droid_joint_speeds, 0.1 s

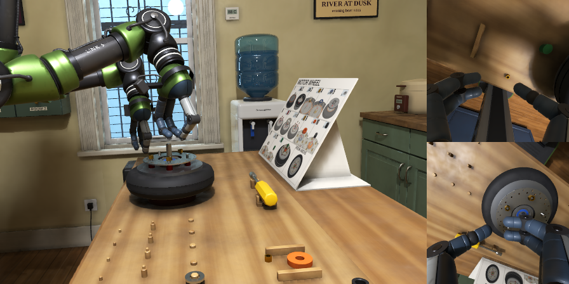R joints -32 6 106 -41 -104 -106, 468 -62 158, 0 1 -100, -57 82 1, 16, tips 0 -17 130, 12 16 131, -12 16 130. L joints 7 -19 118 39 -90 105, 362 189 87, 0 1 -100, 33 -94 -1, 47, tips 0 32 131, 12 -33 134, -12 -31 132. Torso joints 777. Base. Camera 486 -800 284, 7 98 -18, 100 -8 -4

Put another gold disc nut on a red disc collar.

[0.53, -0.25, 0.34, 0.05, 0.12, -0.28, 0.87, 0.000, 0.000, 0.000, 0.000, 0.000, 0.000, 0.000, 0.000, 0.000, -0.12, -0.07, -0.12, 0.06, 0.11, -0.25, 0.77, 0.000, -0.028, -0.003, 0.000, 0.029, -0.010, 0.000, 0.033, -0.003, 0.000, 0.000, 0.000, 0.00]
